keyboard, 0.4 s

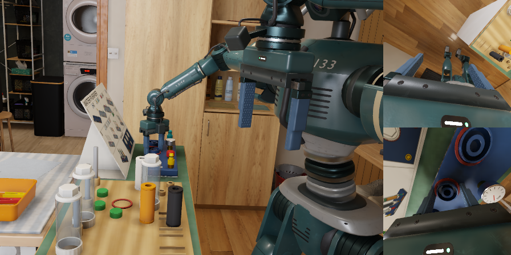R -116 470 1411, 0 100 0, 72 0 69, 59. L 125 141 556, 0 100 0, -43 0 90, 110. Base. Camera 515, 2 25 97, 100 -7 0

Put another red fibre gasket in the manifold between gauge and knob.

R> a1 r11 z10
